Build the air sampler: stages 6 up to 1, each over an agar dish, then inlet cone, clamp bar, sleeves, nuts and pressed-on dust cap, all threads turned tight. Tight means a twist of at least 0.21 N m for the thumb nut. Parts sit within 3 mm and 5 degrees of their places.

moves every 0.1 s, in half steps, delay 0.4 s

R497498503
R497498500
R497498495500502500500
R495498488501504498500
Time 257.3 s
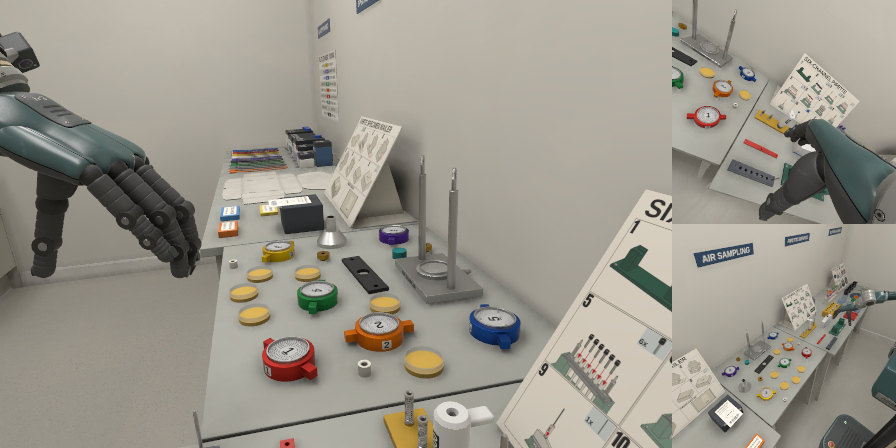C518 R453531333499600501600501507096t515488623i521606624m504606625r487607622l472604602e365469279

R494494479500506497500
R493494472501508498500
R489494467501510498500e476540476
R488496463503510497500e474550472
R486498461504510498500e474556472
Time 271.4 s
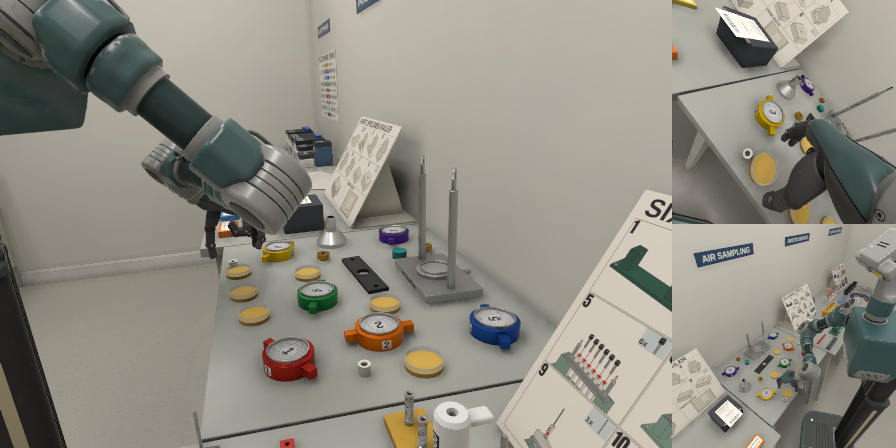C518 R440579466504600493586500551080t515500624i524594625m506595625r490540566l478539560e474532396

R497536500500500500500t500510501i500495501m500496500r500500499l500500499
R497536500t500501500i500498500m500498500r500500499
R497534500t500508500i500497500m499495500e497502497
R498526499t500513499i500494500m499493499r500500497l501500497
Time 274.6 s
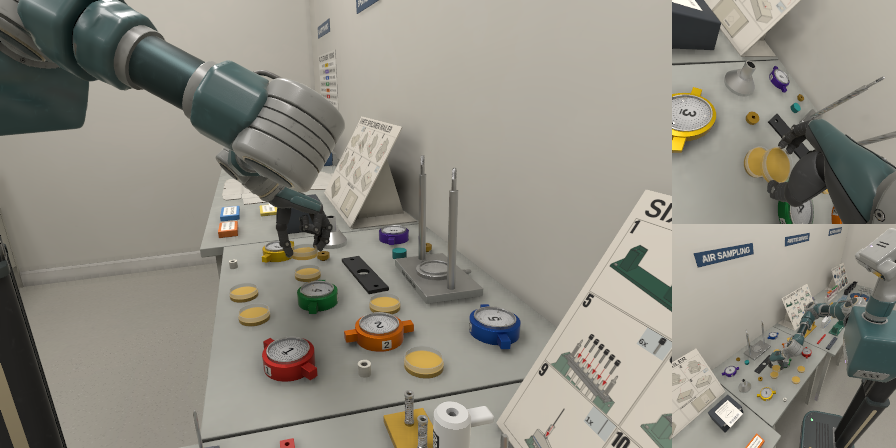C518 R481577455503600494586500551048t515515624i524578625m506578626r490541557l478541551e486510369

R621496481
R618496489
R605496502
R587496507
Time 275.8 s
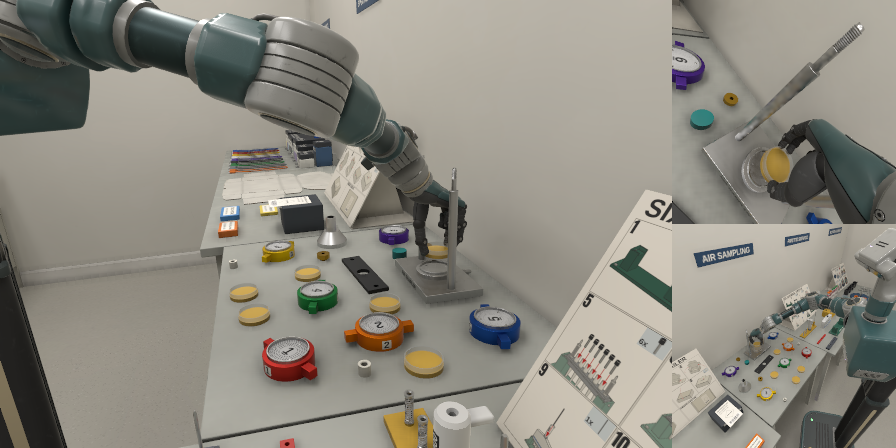C518 R544576448504600494586500552048t515515624i524578625m506578626r490542556l478542551e491497366

R492520503
R492524503
R493522502
R494518500
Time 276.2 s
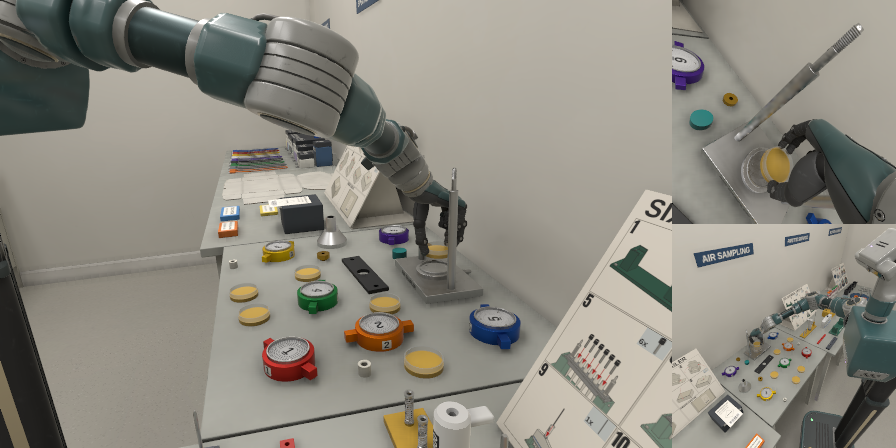C518 R544576448504600494586500552048t515515624i524578625m506578626r490542556l478542551e491497366

R497514500
R499510502
R497508500
hold
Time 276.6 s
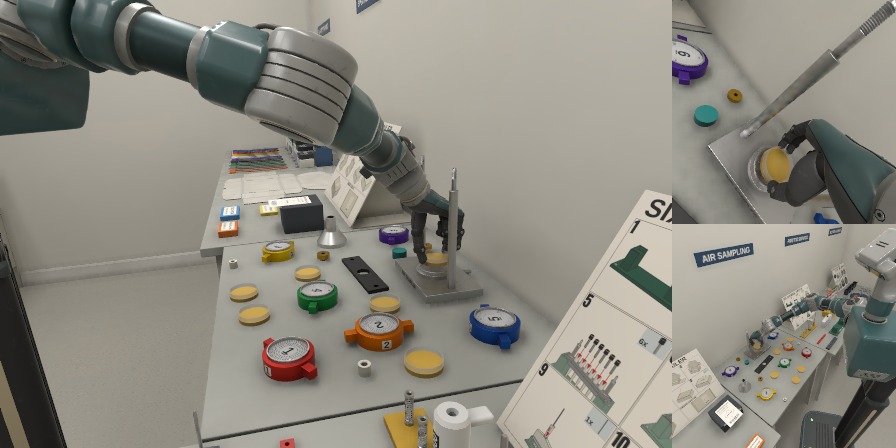C518 R543581448504600494586500552048t515515624i524578625m506578626r490542556l478542551e490499367

hold
hold
Rt501507499i500497500m500496499
Rt500499500i500499500m500499500
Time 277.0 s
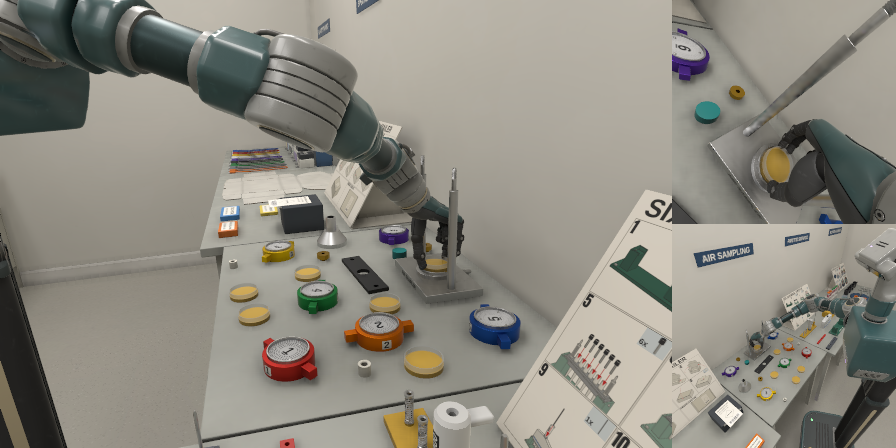C518 R543584448504600494586500552048t515515624i524578625m506578626r490542556l478542551e490501368

Ri500501500m500501500
Rt500499500i500502500m500502500
Rt500498500i500503500m500503500
Rt500497500i500503500m500503500
Rt500492500i500508500m500508500r500500503l500499503
Rt500488500i500513500m500513500r500499504
Rt500484500i500516500m500517500r500498507l501498506
Rt500484499i500515499m500517499
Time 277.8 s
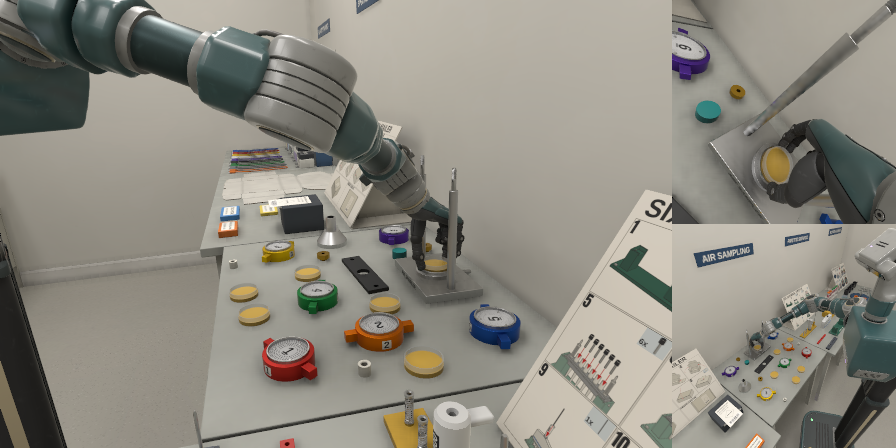C518 R543584448504600494586500552054t515512624i524581625m506581626r490542556l478542551e490501368

Ri500510499r500500504l500500503
Rr500500502l500500502
Rr500500502l500500502
Rr500500502l501499502
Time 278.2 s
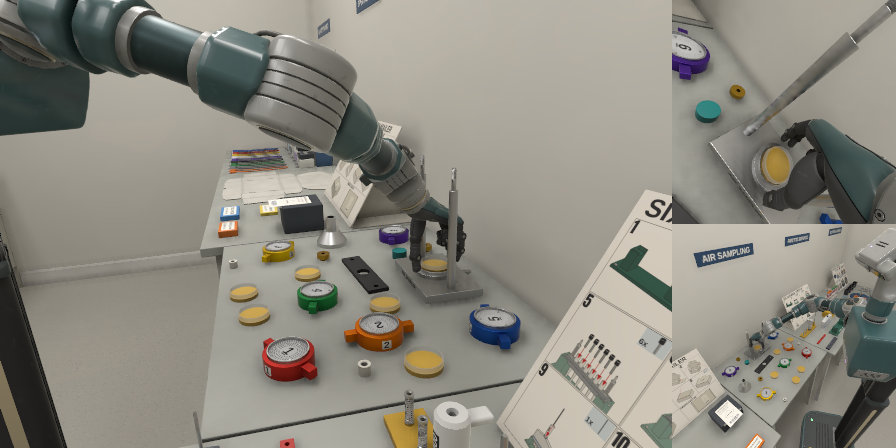C518 R543584448504600494586500552084t515498625i524596626m506596626r490541561l478540556e490501368

hold
Rr500500501
hold
hold
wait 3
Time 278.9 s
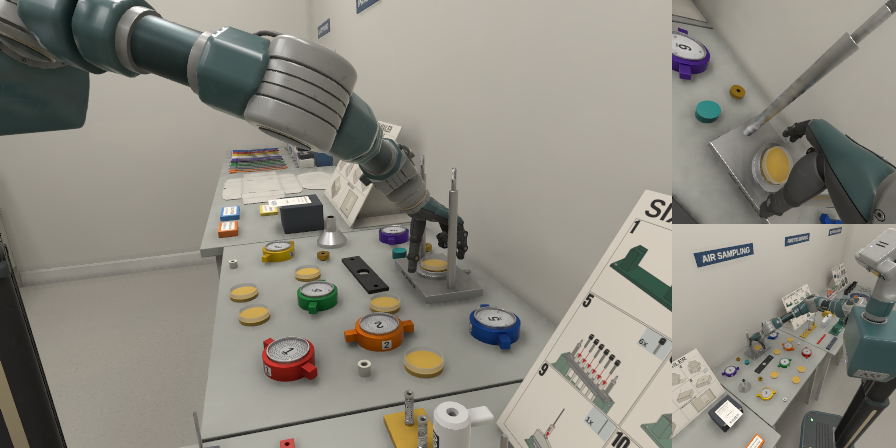C518 R543584448504600494586500552096t515490623i524604625m506604625r490540566l479539560e490501368

hold
R497488500
R497470500
R479452497
R445444489
R415454494500496500500
R394480508498490499500e493490475
R398502541497484500500
R422512580496478499500
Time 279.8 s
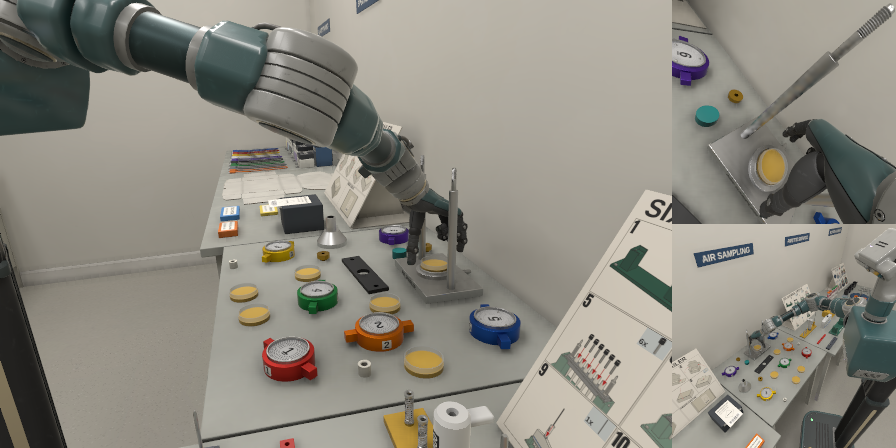C518 R542580448504600494586499552096t515490623i524604625m506604625r490540566l479539560e490499365

R455514606496476499500
R488514617496482499500
R515510619497490497500e516520612
R529508619e509514617
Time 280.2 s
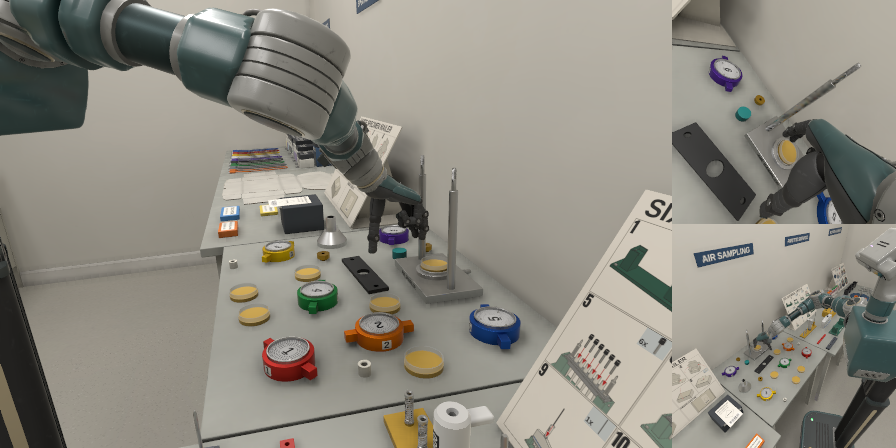C518 R521573450505600494582499557096t515490623i524604625m506604625r490540566l479539560e489497360

R534508615500498497500e501512618
R537510612
R534508604498500499500
R528506589498500499500
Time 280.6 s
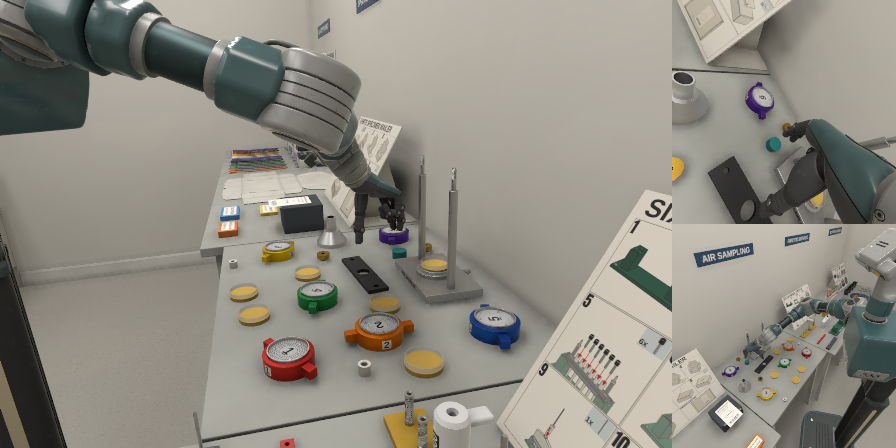C518 R518576474507599491574500567096t515490623i524604625m506604625r490540566l479539560e492503381

R523504568
R517504544
R509502524
hold
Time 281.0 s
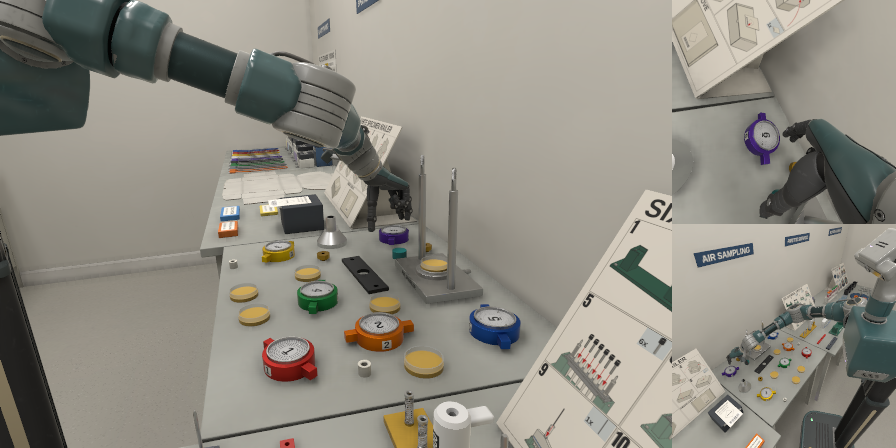C518 R526579498508599490573501568096t515490623i524604625m506604625r490540566l479539560e490506407

R499498502
hold
hold
R496514502498498499500t500504501i500497501m500498501
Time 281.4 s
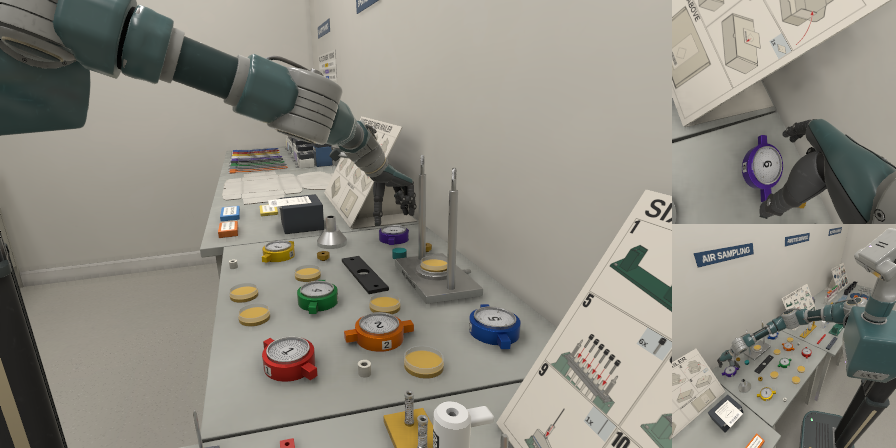C518 R530579510509599490573501568096t515490623i524604625m506604625r490540566l479539560e486506420

R493530505498496499500t500509502i500495502m500496501r500500499l500500499
R493542505t500505501i500495501r500500501l500501500
R496542502t500503501i500498500m500499500r501500500l501500500
R497534500t500506501i499497500m500498500r500500499l500500499
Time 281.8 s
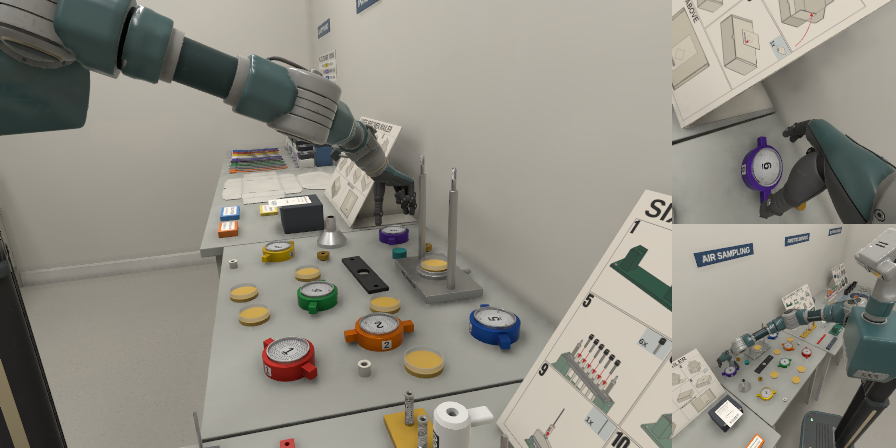C518 R530580510509599490573500568096t515490623i524604625m506604625r490540566l479539560e486506420

R497522497t500499499i500501499r500499500l501500500
R497510500t500501500i499500500m500499500r499500500
Rt500505501i500497501m500496500r500500498l500500499
Rt500497500i500501500m500499500r500501500l500500501
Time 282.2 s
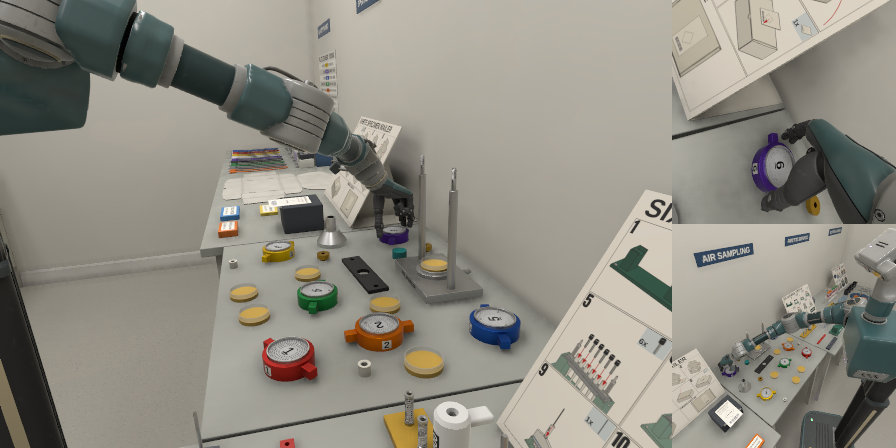C518 R529588511509599490572500570089t515496625i524599626m506601626r490540566l479539559e483510423

Rt500497499r500500501
Ri500502499
hold
R497498497
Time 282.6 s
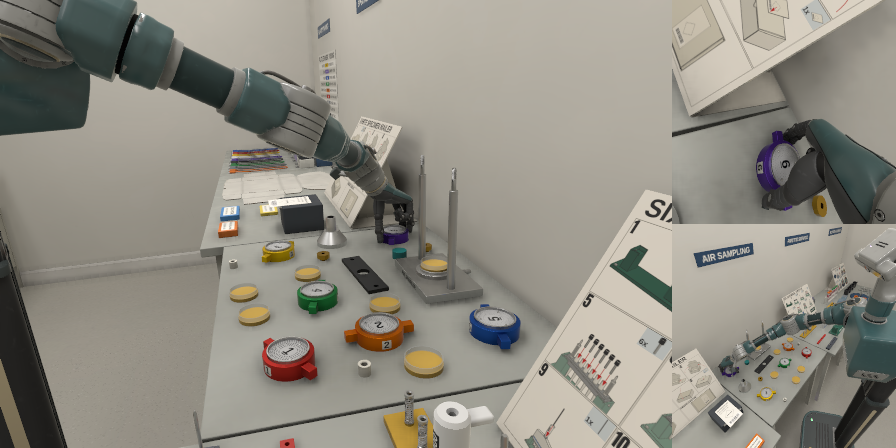C518 R529591511510599490572500570083t515500626i523597626m506598626r490540565l479539559e482512425

hold
R497498497
hold
hold
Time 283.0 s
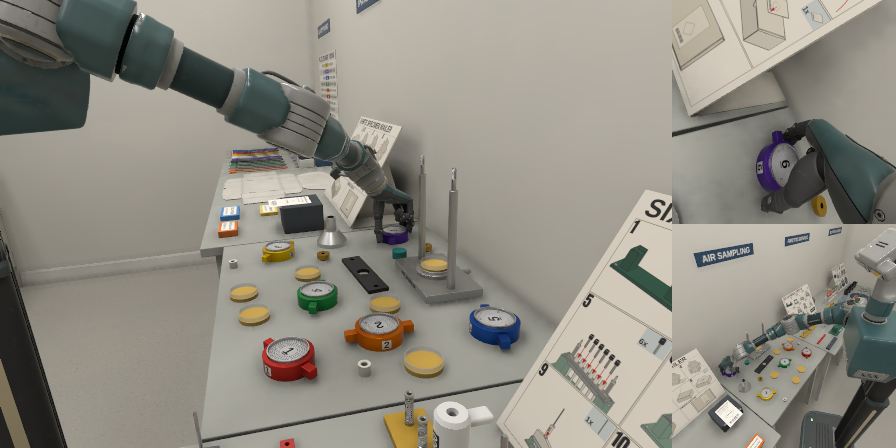C518 R529591511510599490572500570088t515495624i523599625m506598626r490540566l479539560e482512425

hold
Rt500506500i500494500m500495500
Rt500512500i500489500m500490500
Rt500512500i500488500m500489500
Rt500501500i501500500m500500499
Rt500506500i500498500m500499499r500500499l500500499
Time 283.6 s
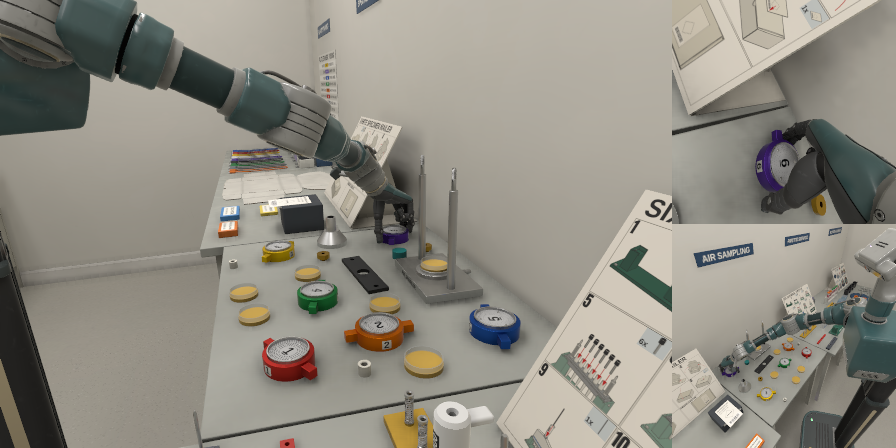C518 R529591510510599490572500569088t515495624i523599625m506598626r490540566l479539560e482512424

Rt501515500i500494500m500495499r500500497l500500497
Rt501523499i499489500m500489499l501500497
Rt501520499i499489500r500500497
Rt501521498i499487500m500489499r500500497l501501497
hold
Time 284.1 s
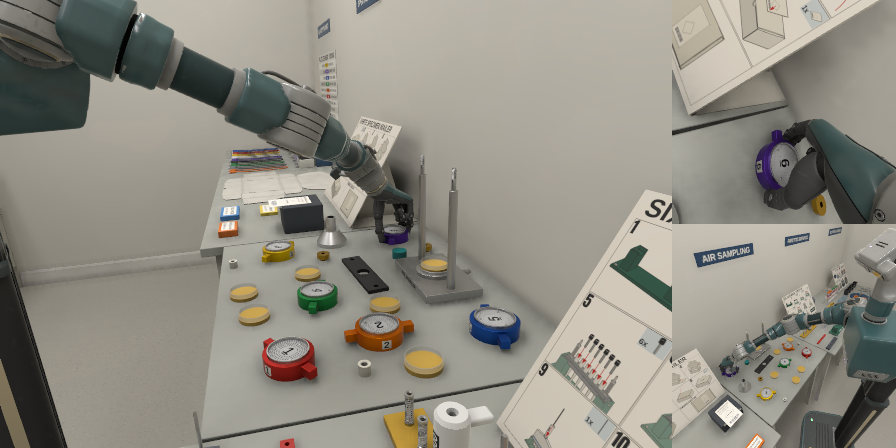C518 R529591510510599490572500569073t515503624i524591625m506591625r490540566l479539560e482512424

Rr500500497
Rr500500497l500500498
hold
Rr500501497l500500498
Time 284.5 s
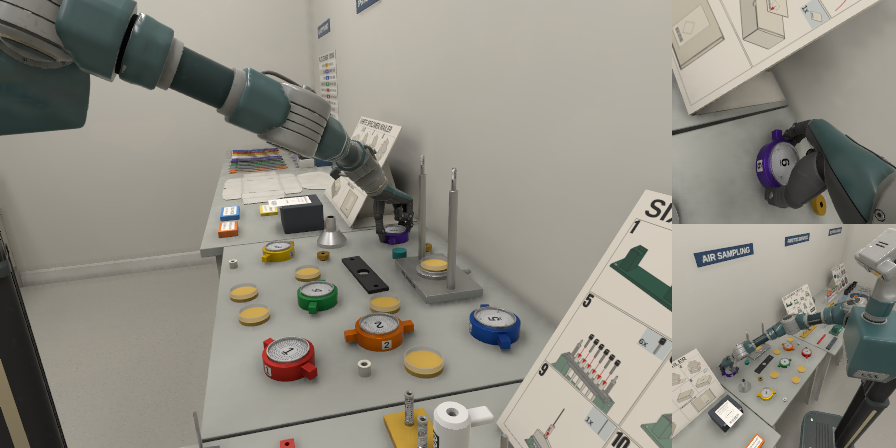C518 R529591510510599490572500569068t515506624i524589625m506589625r490540562l479540556e482512424

R497486500e504488498
R497466497e515480489
R488444484500508500500r500501499l500501499e526476467
R472428457500524500500e533476441
R456428429500538500500e532480427
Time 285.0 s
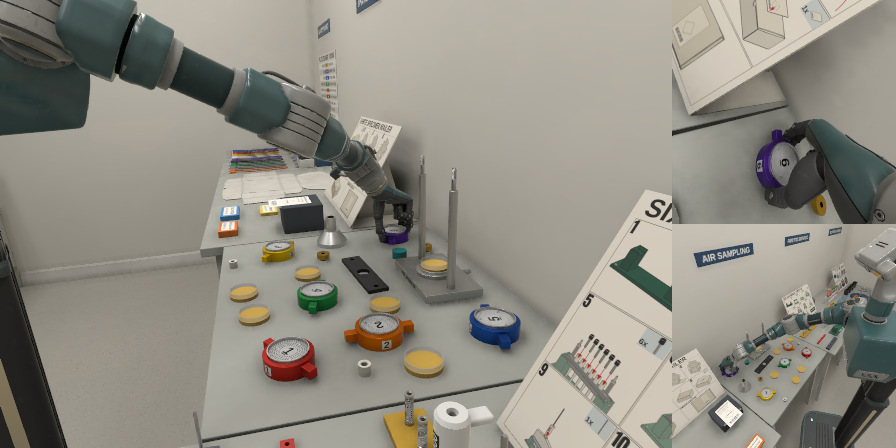C518 R529591510510599490572500569068t515506624i524589625m506589625r490540559l479540553e482512424

R443444410500548500500r499501499l500501499e522492426
R440464399500554500500e513502434
R449476394498558499500e507504440
R467486392497558500500
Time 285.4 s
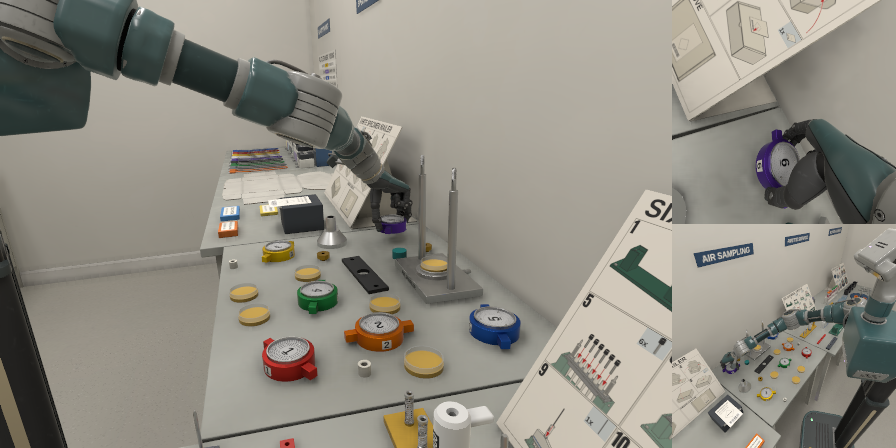C518 R527581506509599489577500564068t515506624i524589625m506589625r490541557l478541552e487507416

R488496389499558502500
R511502384499558502500
R529512382499558502500e499502441
R551516393499554502500e498498451
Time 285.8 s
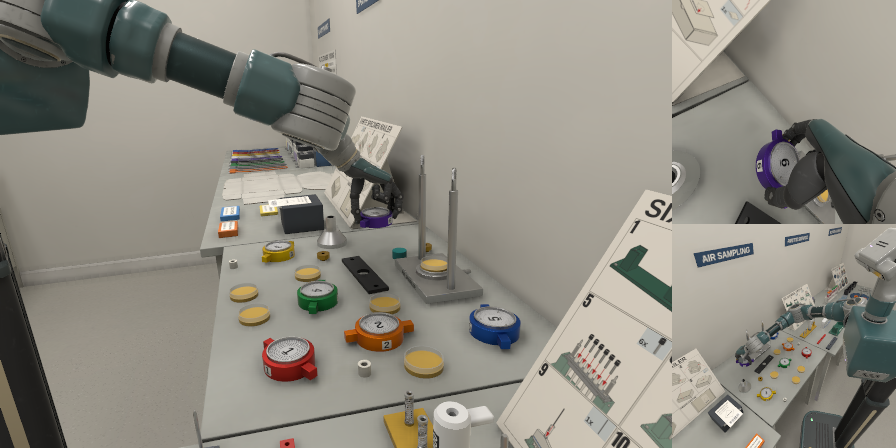C518 R516572485505599488595499530068t515506624i524589625m506589625r490542556l478542551e491506401

R575514409497548500500e499494467
R587508440497536500500e502492491
R588502476500520500500
R571498501
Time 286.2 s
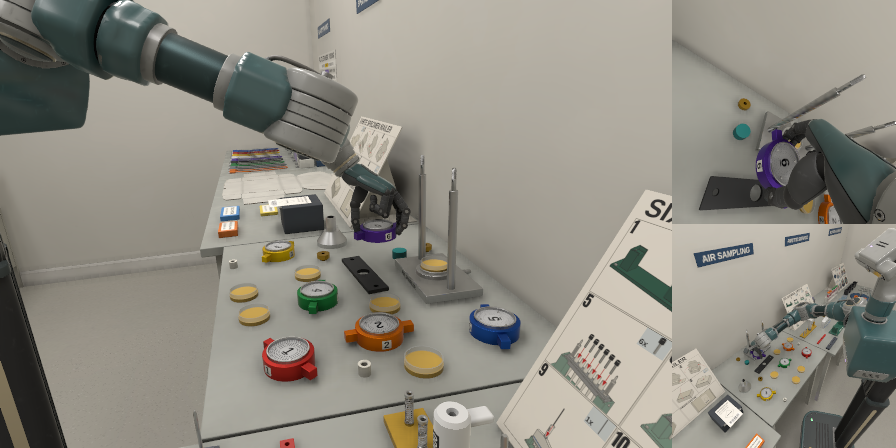C518 R517572461499599487599500488068t515506624i524589625m506589625r490542556l478542551e491508388

R549498505498502499500
R526498507
R509496502
hold
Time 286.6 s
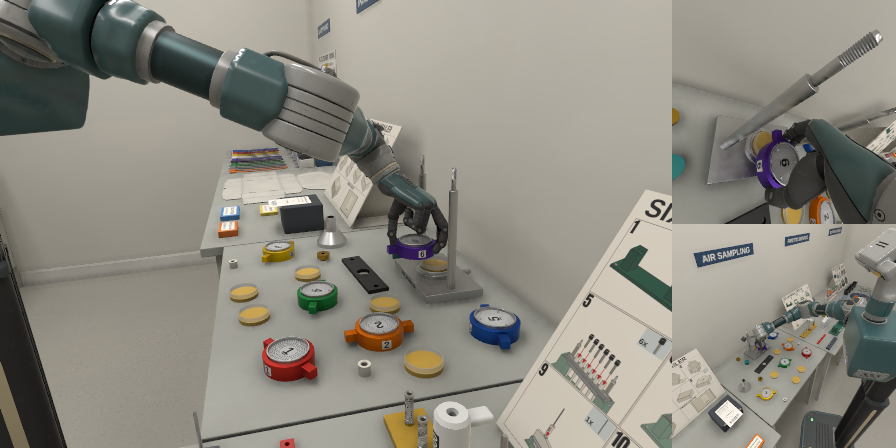C518 R535575448494599487593500462068t515506624i524589625m506589625r490542556l478542551e491506385

hold
hold
hold
hold
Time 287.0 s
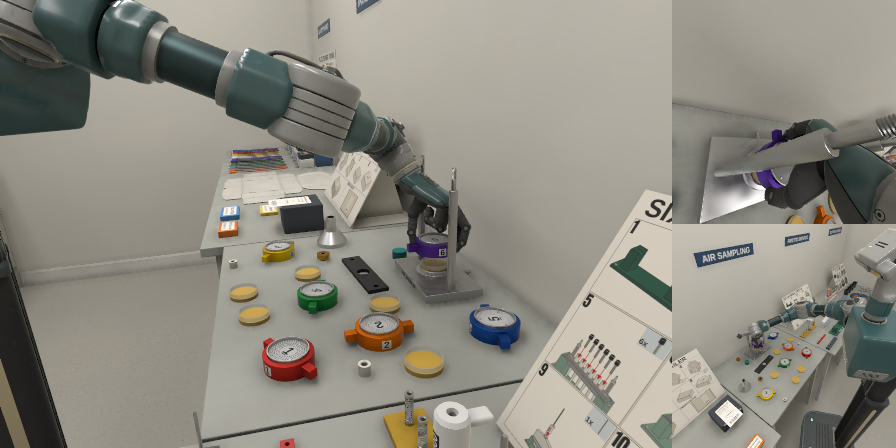C518 R543575449494599487592500461068t515506624i524589625m506589625r490542556l478542551e492506389

R497498503
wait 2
R497498500
hold
R497500500
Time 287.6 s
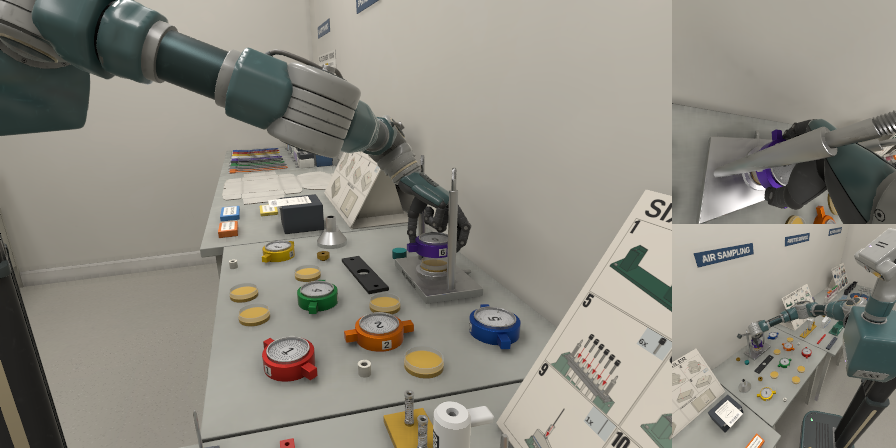C518 R543575449495599487592500462068t515506624i524589625m506589625r490542556l478542551e492506389

R497512500
R499524502
R499530502
R499528502
R497522500
R496518499
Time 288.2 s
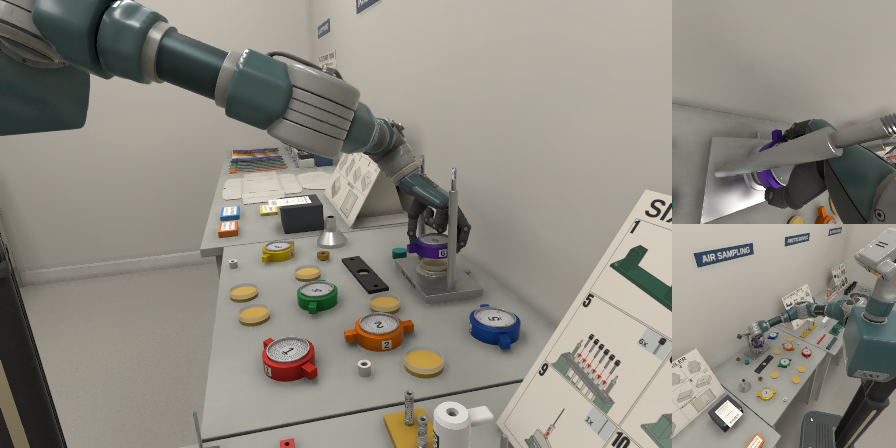C518 R543576449495599487592500462068t515506624i524589625m506589625r490542556l478542551e491507389

R497512500
R498506499
R497502500
R497502500500502500500
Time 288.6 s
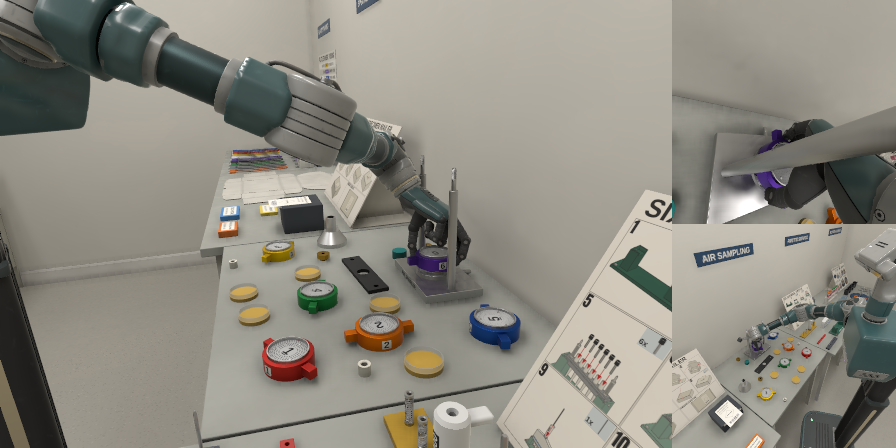C518 R543583449495599487592500462068t515506624i524589625m506589625r490542556l478542551e490509391

hold
hold
R497498500
hold
